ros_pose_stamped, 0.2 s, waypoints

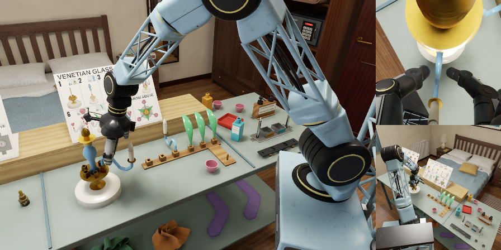R 743 -7 1040, 22 10 -97, 28 -96 -4, 28, tips 0 -27 175, 30 121 160, 0 25 178, -30 121 160. Base. Camera 283 652 1651, 22 -81 -54, -96 -27 1
pose: {position: {x: 0.7426, y: -0.0067, z: 1.0397}, orientation: {x: -0.983, y: -0.136, z: -0.118, w: 0.036}}
gripper: {position: 0.0285}
thumb: {thumb_x: 0.0000, thumb_y: -0.0272, thumb_z: 0.1755}
index: {index_x: 0.0303, index_y: 0.1210, index_z: 0.1600}
middle: {middle_x: 0.0000, middle_y: 0.0246, middle_z: 0.1776}
ring: {ring_x: -0.0303, ring_y: 0.1209, ring_z: 0.1602}
base: {forward: 0.0000, left: 0.0000, turn_left: 0.000}

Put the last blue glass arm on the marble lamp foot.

pose: {position: {x: 0.7381, y: -0.0104, z: 1.0636}, orientation: {x: -0.983, y: -0.137, z: -0.118, w: 0.036}}
gripper: {position: 0.0297}
thumb: {thumb_x: 0.0000, thumb_y: -0.0278, thumb_z: 0.1753}
index: {index_x: 0.0303, index_y: 0.1233, index_z: 0.1581}
middle: {middle_x: 0.0000, middle_y: 0.0255, middle_z: 0.1776}
ring: {ring_x: -0.0303, ring_y: 0.1238, ring_z: 0.1572}
base: {forward: 0.0003, left: 0.0000, turn_left: 0.000}
